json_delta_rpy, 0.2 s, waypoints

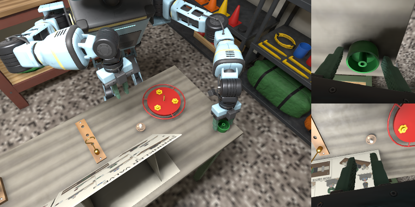R 532 -94 218, 16 5 -99, -26 97 1, 26. L 718 287 22, 25 0 -97, 1 100 0, 68. Base. Camera 1002 -168 833, -51 23 -83, 39 92 1

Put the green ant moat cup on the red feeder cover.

{"right": {"position": {"x": -0.2, "y": 0.6, "z": -1.0}, "rotation": {"roll": 0.2, "pitch": -0.2, "yaw": -0.1}}, "left": {"position": {"x": 0.7, "y": 0.2, "z": -0.5}, "rotation": {"roll": 0.0, "pitch": 0.5, "yaw": 0.0}, "grip": 0.38}, "base": {"forward": -0.6, "left": -0.2, "turn_left": 0.0}}
